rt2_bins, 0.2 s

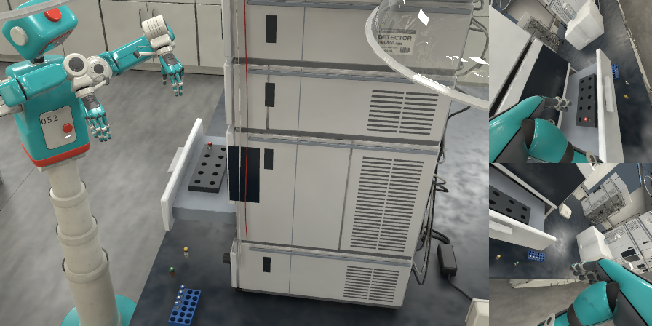R 323 42 432, 0 0 -100, 100 0 0, 63, tips 10 -8 81, 14 69 82, 3 70 83, -8 70 80, -19 69 68. L 264 278 452, 0 0 -100, -100 0 0, 63, tips 10 8 81, 16 -69 82, 4 -70 83, -7 -26 44, -15 -25 40. Camera 1469 -341 1147, -66 47 -58, 59 81 -1

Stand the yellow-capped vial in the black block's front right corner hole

0 128 128 114 128 128 128 0 128 128 128 128 128 128 128 128 128 128 128 128 128 128 128 128 128 113 128 128 128 0 128 128 128 128 128 128 128 128 128 128 128 128 128 128 128
